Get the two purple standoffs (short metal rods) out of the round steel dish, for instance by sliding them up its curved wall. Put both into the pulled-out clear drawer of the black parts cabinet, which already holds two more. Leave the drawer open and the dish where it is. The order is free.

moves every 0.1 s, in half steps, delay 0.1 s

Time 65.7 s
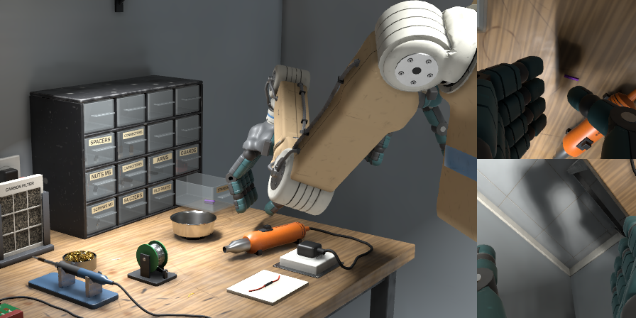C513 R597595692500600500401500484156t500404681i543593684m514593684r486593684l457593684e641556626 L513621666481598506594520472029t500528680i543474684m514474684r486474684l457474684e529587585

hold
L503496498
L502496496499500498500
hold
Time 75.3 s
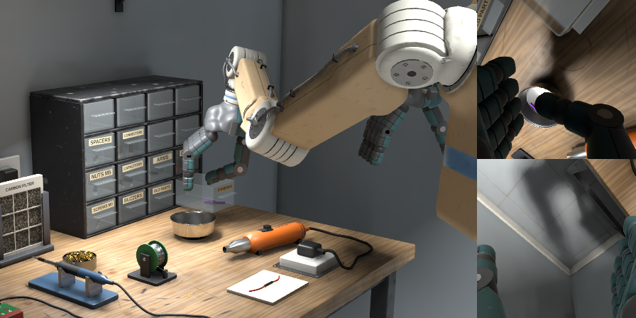C513 R597595692500600500401500484156t500404681i543593684m514593684r486593684l457593684e641556626 L487612674478598498597522513023t500488664i543439684m514439684r486439684l457439684e519568597

L466510437505440481500
L464512447506442483500
L467512455507446484500
L473514465506462490500
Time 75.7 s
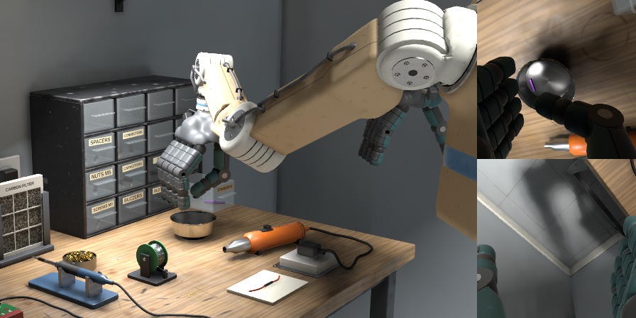C513 R597595692500600500401500484156t500404681i543593684m514593684r486593684l457593684e641556626 L480616663493600496584508553023t500488664i543439684m514439684r486439684l457439684e508568588

L480512474504478495500
L492506486
hold
hold
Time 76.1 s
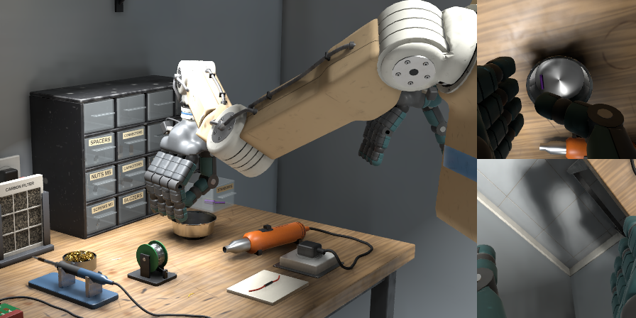C513 R597595692500600500401500484156t500404681i543593684m514593684r486593684l457593684e641556626 L476619658497600497576504565023t500488664i543439684m514439684r486439684l457439684e503568582

L504512495500492500500
L503530494502486499500
L503542494502490499500
L502542496
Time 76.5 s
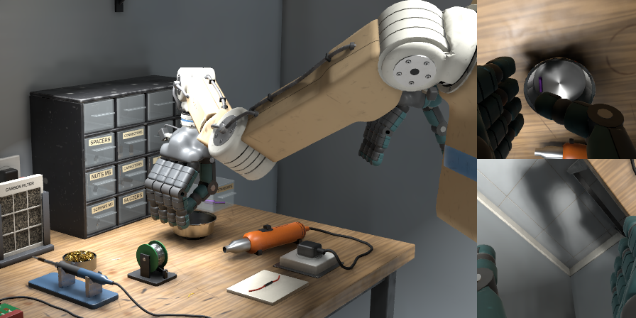C513 R597595692500600500401500484156t500404681i543593684m514593684r486593684l457593684e641556626 L476623658498600498571503570023t500488664i543439684m514439684r486439684l457439684e504569581

L503534498
L502524496
L501512495
L499504494
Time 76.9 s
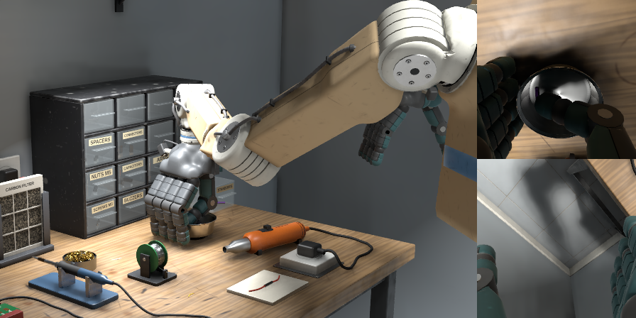C513 R597595692500600500401500484156t500404681i543593684m514593684r486593684l457593684e641556626 L476631658498600497571503570023t500488664i543439684m514439684r486439684l457439684e506572581

L498498492499500503500
L496496489
L497496490498500501500
L496498493498500501500
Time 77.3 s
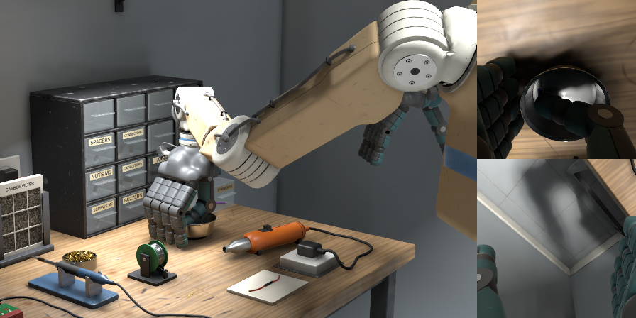C513 R597595692500600500401500484156t500404681i543593684m514593684r486593684l457593684e641556626 L475632656497600497571504570023t500488664i543439684m514439684r486439684l457439684e505573580

L500498496498500504500
L500500496498500504500
L499500494t500499500
L498500492498500501500
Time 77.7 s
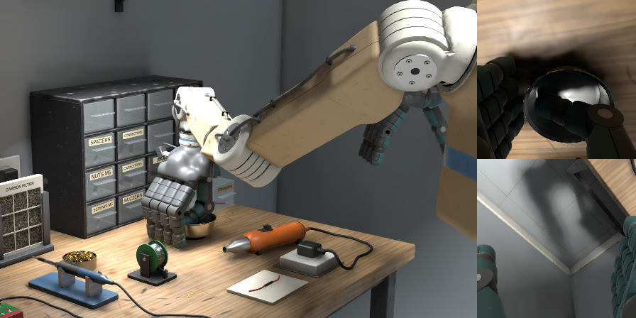C513 R597595692500600500401500484156t500404681i543593684m514593684r486593684l457593684e641556626 L474632656495600495571507570023t500488664i543439684m514439684r486439684l457439684e506572581

L499500491497500502500
L500500493498498504500
hold
L501498495498500501500
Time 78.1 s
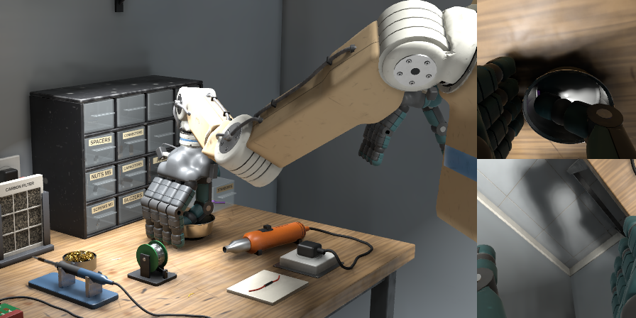C513 R597595692500600500401500484156t500404681i543593684m514593684r486593684l457593684e641556626 L474633656494600494571509570022t500487664i543439684m514439684r486439684l457439684e506572581

Lt500501501
Lt500502501
hold
Lt500503502
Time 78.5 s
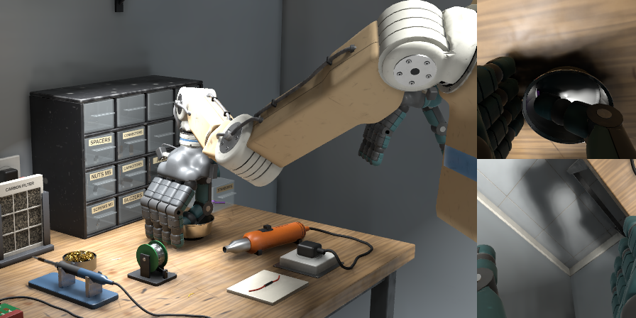C513 R597595692500600500401500484156t500404681i543593684m514593684r486593684l457593684e641556626 L473633655493600493571510570022t500487664i543439684m514439684r486439684l457439684e507572582

Lt500503502
hold
Lt500503503
hold
Lt500502503
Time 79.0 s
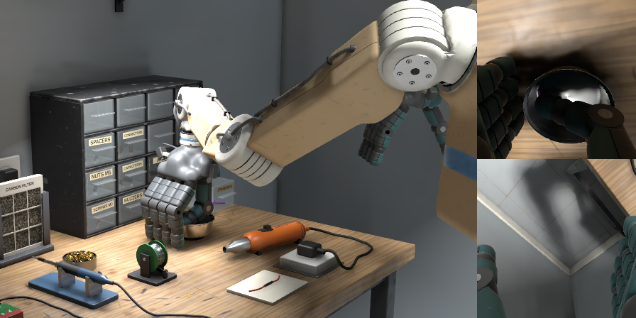C513 R597595692500600500401500484156t500404681i543593684m514593684r486593684l457593684e641556626 L473632655493600493571510570023t500488664i543439684m514439684r486439684l457439684e507572582

Lt500501502
Lt500500501
Lt500499500
hold
Lt500499499
Lt500499499
Lt500500499
hold
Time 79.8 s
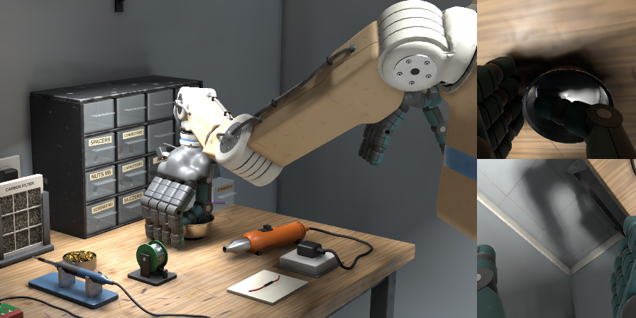C513 R597595692500600500401501484156t500404681i543593684m514593684r486593684l457593684e641556626 L473633656493600493571510570022t500487664i543439684m514439684r486439684l457439684e507572582

Lt500501500
Lt500502501
Lt500503502
Lt500504503
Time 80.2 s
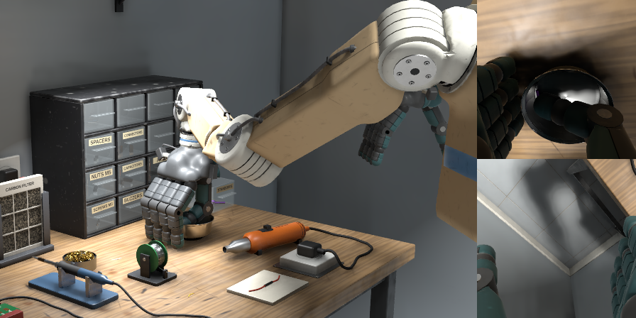C513 R597595692500600500401500484156t500404681i543593684m514593684r486593684l457593684e641556626 L473633655493600493571510570022t500487663i543439684m514439684r486439684l457439684e507572581

hold
Lt500503504
hold
Lt500502504
Lt500501503
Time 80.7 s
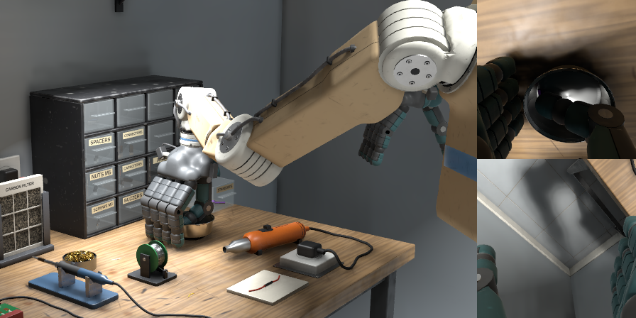C513 R597595692500600500401500484156t500404681i543593684m514593684r486593684l457593684e641556626 L473632655493600493571510570023t500489665i543439684m514439684r486439684l457439684e507572582

Lt500500502
Lt500499500
Lt500499499
Lt500500498
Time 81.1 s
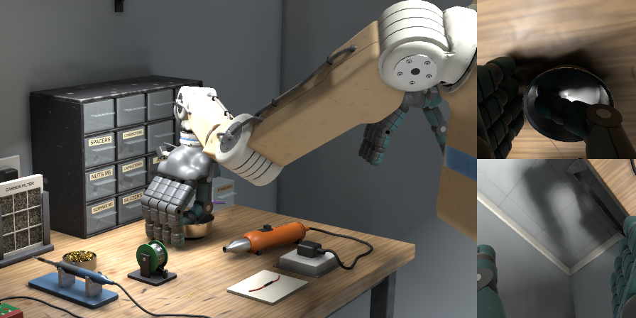C513 R597595692500600500401500484156t500404681i543593684m514593684r486593684l457593684e641556626 L474632656493600493571510570022t500487665i543439684m514439684r486439684l457439684e507572582

L501500495498500501500t500500497
L500496493498500504500t500501497
L501494495495500507500t500501498
L501492495493500508500t500501499
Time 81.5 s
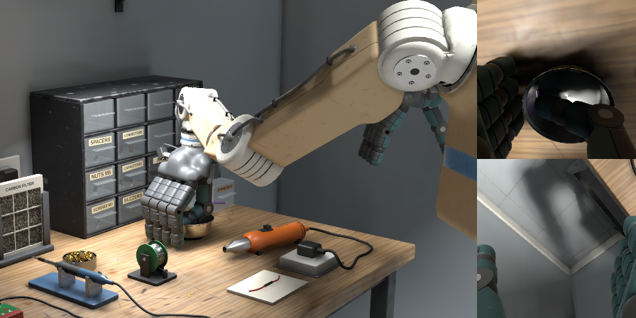C513 R597595692501600500401501484156t500404681i543593684m514593684r486593684l457593684e641556626 L473633655491599490571513570023t500488663i543439684m514439684r486439684l457439684e508573582

L502490496492500507500t500501501
L502490496492500507500t500500503
L502490496492500509500
L501490497492500509500t500499501
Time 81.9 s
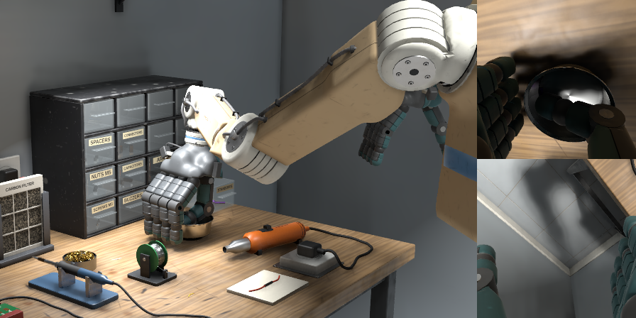C513 R597595692500600500401501484156t500404681i543593684m514593684r486593684l457593684e641556626 L473632655486598485570520569023t500489664i543439684m514439684r486439684l457439684e509572585

L500488496490500510500
L500486493490500510500
L500486493t500498499
L499484494498500504500
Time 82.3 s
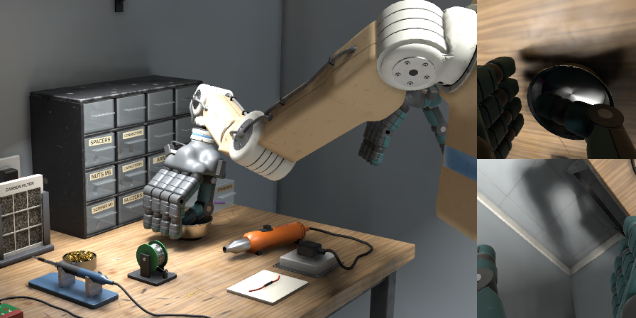C513 R597595692500600500401501484156t500404681i543593684m514593684r486593684l457593684e641556626 L472630654479595479568530567023t500488665i543439684m514439684r486439684l457439684e513572588

L498484492
L499484494t500500499
L498488492t500501500
L499490494
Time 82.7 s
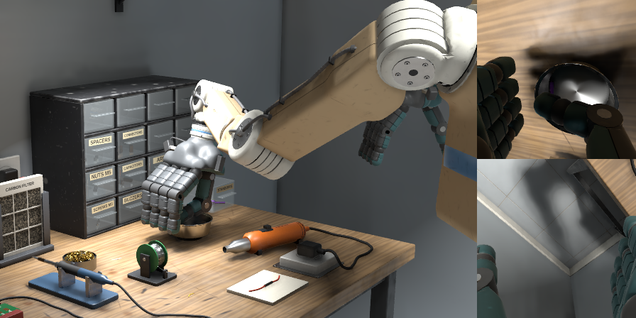C513 R597595692500600500401501484156t500404681i543593684m514593684r486593684l457593684e641556626 L471628653478595478568531567022t500487664i543439684m514439684r486439684l457439684e512571588

L500492493
L500492493
L500494493
L499494494t500499500
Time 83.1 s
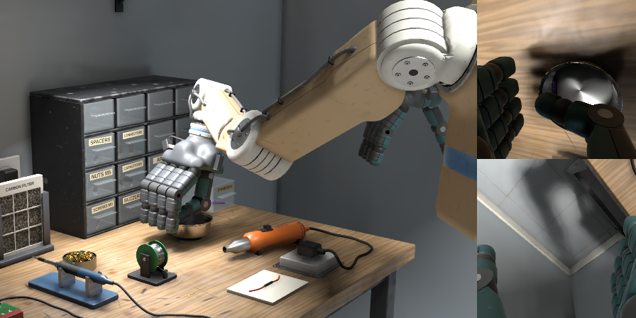C513 R597595692500600500401500484156t500404681i543593684m514593684r486593684l457593684e641556626 L471627653478595478568531567023t500488664i543439684m514439684r486439684l457439684e511571588

hold
Lt500498500
L502494496t500497499
Lt500496498
Lt500496497
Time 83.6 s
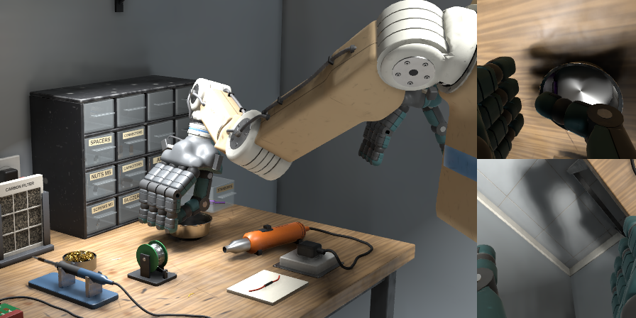C513 R597595692500600500401500484156t500404681i543593684m514593684r486593684l457593684e641556626 L470627652478595478568531567023t500488665i543439684m514439684r486439684l457439684e511571587

hold
Lt500498497
Lt500500498
L506496503506500494500t500502501
